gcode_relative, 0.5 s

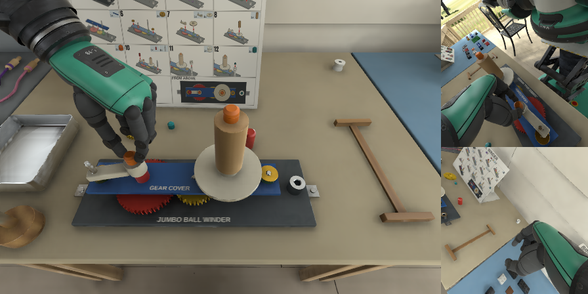R 418 -456 305, -4 9 -99, 90 43 0, 17, tips 14 24 125, 15 69 126, 6 44 74, -10 40 66, -21 39 59. L 391 127 119, -20 5 -98, 26 97 0, 5, tips 15 -32 124, 16 -60 126, 6 -44 67, -10 -40 59, -21 -40 53. Base. Head 0 34. Camera 220 0 354, 61 0 -79, 0 -100 0

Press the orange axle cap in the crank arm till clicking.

T1 G91 G1 X0.0 Y0.0 Z0.0 A0.0 B0.0 C0.0 S16.6
T2 G91 G1 X0.0 Y0.0 Z0.0 A0.0 B0.0 C0.0 S8.5
T2 M100 (thumb) -1.6 15.6 3.9
T2 M100 (index) -2.2 -16.5 5.3
T2 M100 (middle) 0.1 -0.2 1.1
T2 M100 (ring) 0.1 0.0 1.2
T2 M100 (little) -0.1 0.2 0.0
